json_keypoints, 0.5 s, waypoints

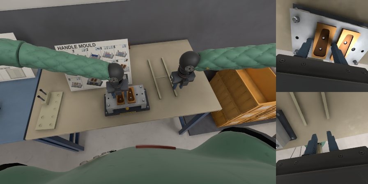R 500 -299 1002, 0 0 -100, -1 -100 0, 28. L 520 33 960, -1 0 -100, 0 -100 0, 56. Base. Head -9 60. Camera 130 -14 1655, 49 -8 -87, -15 -99 0
{"right": {"points": [499.5, -298.2, 1122.0, 500.2, -274.8, 1002.0, 499.9, -322.4, 1002.1]}, "left": {"points": [521.1, 33.4, 1080.2, 520.2, -4.7, 960.3, 520.1, 71.2, 960.2]}, "base": [0.0, 0.0, 0.000], "head": [-0.154, 1.041]}

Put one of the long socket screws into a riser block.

{"right": {"points": [500.0, -296.9, 1122.4, 500.4, -274.0, 1002.2, 500.1, -321.6, 1002.6]}, "left": {"points": [532.1, 108.2, 1130.2, 531.3, 84.4, 1010.4, 531.3, 130.3, 1010.1]}, "base": [0.1, 0.7, 0.000], "head": [-0.141, 1.032]}
